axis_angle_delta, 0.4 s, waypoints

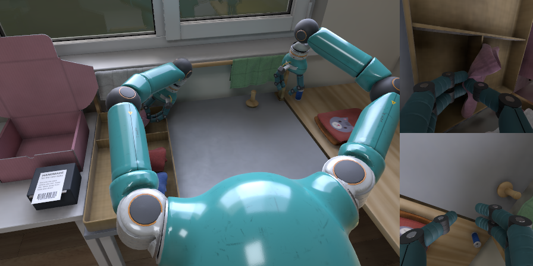R 586 -316 170, 17 -1 -98, 86 49 14, 26, tips 0 -22 146, 12 21 146, -12 21 147. L 646 198 67, -1 56 -83, 0 83 56, 0, tips 0 6 143, 12 -6 145, -12 -6 145. Base. Camera -224 179 721, 74 -15 -65, -20 -98 0

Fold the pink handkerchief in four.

right gripper: 2.6; thumb: 0.0 0.0 0.0; index: 0.0 0.0 0.0; middle: 0.0 0.0 0.0
left position: -0.1 -3.2 -0.1; thumb: 0.0 -0.7 -0.3; index: 0.0 0.6 -0.2; middle: 0.0 0.5 -0.2
